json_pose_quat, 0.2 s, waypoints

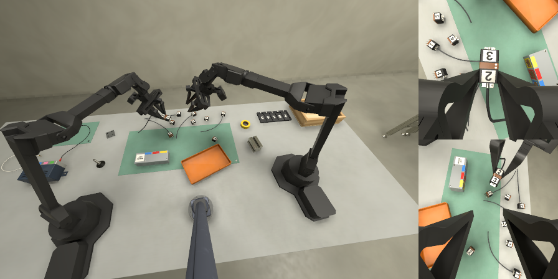R 383 -27 227, 11 55 -82, 99 1 14, 43. L 431 110 149, -17 -33 -93, -87 49 -1, 24. Camera -90 -15 655, 55 -12 -83, -21 -98 0
{"right": {"position": [0.383, -0.027, 0.227], "rotation": [0.156, -0.657, -0.694, -0.252], "gripper": 0.043}, "left": {"position": [0.431, 0.110, 0.149], "rotation": [0.159, 0.495, -0.848, 0.102], "gripper": 0.024}}

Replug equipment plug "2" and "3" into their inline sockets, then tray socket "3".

{"right": {"position": [0.383, -0.026, 0.226], "rotation": [0.156, -0.657, -0.694, -0.250]}, "left": {"position": [0.414, 0.070, 0.159], "rotation": [0.135, 0.609, -0.764, 0.163], "gripper": 0.014}}
